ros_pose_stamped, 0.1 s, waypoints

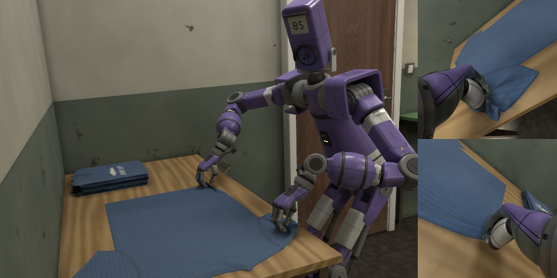R 482 -247 814, 0 0 -100, 100 -2 0, 2, tips 17 43 119, 21 59 123, 4 62 123, -12 63 122. L 409 255 814, 1 -1 -100, -100 3 -1, 0, tips 17 -47 118, 21 -61 123, 4 -63 123, -12 -65 122. Base. Camera 1013 1213 1361, -34 -91 -21, -93 36 -7
right_pose: {position: {x: 0.4821, y: -0.2470, z: 0.8138}, orientation: {x: 0.713, y: 0.701, z: -0.001, w: 0.000}}
right_gripper: {position: 0.0024}
right_thumb: {thumb_x: 0.0166, thumb_y: 0.0431, thumb_z: 0.1194}
right_index: {index_x: 0.0206, index_y: 0.0591, index_z: 0.1232}
right_middle: {middle_x: 0.0042, middle_y: 0.0621, middle_z: 0.1229}
right_ring: {ring_x: -0.0124, ring_y: 0.0631, ring_z: 0.1218}
left_pose: {position: {x: 0.4086, y: 0.2553, z: 0.8140}, orientation: {x: -0.698, y: 0.716, z: -0.005, w: 0.000}}
left_gripper: {position: 0.0001}
left_thumb: {thumb_x: 0.0170, thumb_y: -0.0466, thumb_z: 0.1180}
left_index: {index_x: 0.0206, index_y: -0.0607, index_z: 0.1230}
left_middle: {middle_x: 0.0042, middle_y: -0.0629, middle_z: 0.1229}
left_ring: {ring_x: -0.0124, ring_y: -0.0652, ring_z: 0.1217}
base: {forward: 0.0000, left: 0.0000, turn_left: 0.000}

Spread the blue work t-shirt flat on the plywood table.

right_pose: {position: {x: 0.4839, y: -0.2476, z: 0.8129}, orientation: {x: 0.713, y: 0.701, z: -0.001, w: 0.000}}
right_gripper: {position: 0.0000}
right_thumb: {thumb_x: 0.0166, thumb_y: 0.0436, thumb_z: 0.1200}
right_index: {index_x: 0.0203, index_y: 0.0555, index_z: 0.1231}
right_middle: {middle_x: 0.0041, middle_y: 0.0612, middle_z: 0.1237}
right_ring: {ring_x: -0.0124, ring_y: 0.0599, ring_z: 0.1218}
left_pose: {position: {x: 0.4109, y: 0.2550, z: 0.8138}, orientation: {x: -0.698, y: 0.716, z: -0.005, w: 0.000}}
left_gripper: {position: 0.0029}
left_thumb: {thumb_x: 0.0161, thumb_y: -0.0416, thumb_z: 0.1209}
left_index: {index_x: 0.0203, index_y: -0.0582, index_z: 0.1236}
left_middle: {middle_x: 0.0042, middle_y: -0.0623, middle_z: 0.1230}
left_ring: {ring_x: -0.0124, ring_y: -0.0616, ring_z: 0.1217}
base: {forward: 0.0002, left: 0.0001, turn_left: 0.000}
